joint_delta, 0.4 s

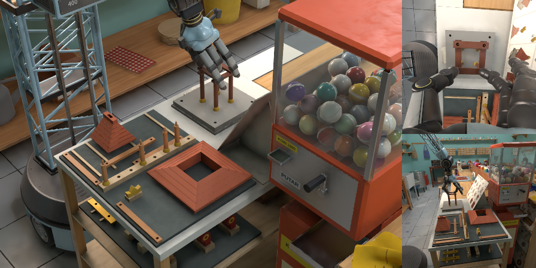R joints 6 34 10 114 20 33 -13, 658 94 1022, 1 27 -96, 100 -3 0, 45, tips 0 -35 176, 30 95 176, 0 33 178, -30 99 175. Torso joints 622. Camera 1872 -1013 2041, -59 52 -62, 68 74 -2

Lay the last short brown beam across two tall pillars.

R501505501501501494498485t500511497i500502499m500484496r500501499
